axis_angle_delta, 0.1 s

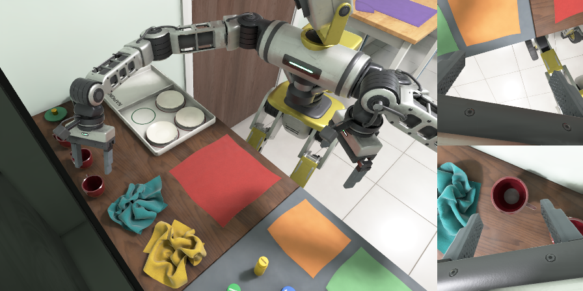R 643 -299 96, 35 17 -92, 44 -90 0, 76. L 303 218 222, 0 0 -100, -63 -78 0, 110. Base. Camera 813 236 750, -53 -38 -76, -63 78 5

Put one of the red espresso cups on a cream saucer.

right position: 1.0 0.3 -1.1; rotation: 0.33 -0.88 -0.34 1.1
left position: 0.0 0.0 0.0
base: 0.0 0.0 0.0
